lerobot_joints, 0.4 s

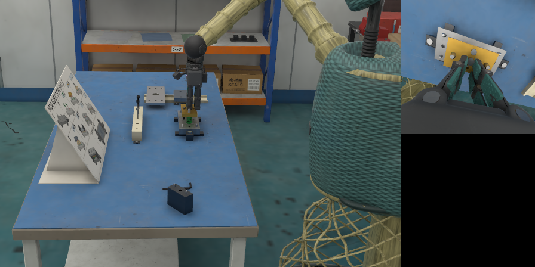R joints 139 43 36 119 -66 -62 -142, 642 -244 101, 0 0 -100, 24 -97 1, 15. Torso joints 519. Base. Camera 320 1801 922, 13 -90 -42, -99 -16 3
{"j1.pos": 139.0, "j2.pos": 43.5, "j3.pos": 35.6, "j4.pos": 118.6, "j5.pos": -65.7, "j6.pos": -62.4, "j7.pos": -141.7, "grip.pos": 13, "t1.pos": 518.9, "forward.pos": 0.0, "left.pos": 0.0, "turn_left.pos": 0.0}

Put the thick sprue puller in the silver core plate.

{"j1.pos": 138.9, "j2.pos": 43.5, "j3.pos": 35.4, "j4.pos": 118.7, "j5.pos": -66.1, "j6.pos": -62.0, "j7.pos": -141.5, "grip.pos": 22, "t1.pos": 518.8, "forward.pos": 0.0, "left.pos": 0.0, "turn_left.pos": 0.0}
